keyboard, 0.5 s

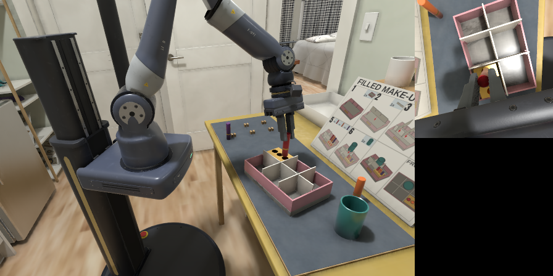R 221 340 609, 12 95 -27, -90 -1 -43, 17. Base. Camera 1278, -3 48 88, 100 7 0

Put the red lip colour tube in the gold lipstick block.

> d1 f9 w1 x17
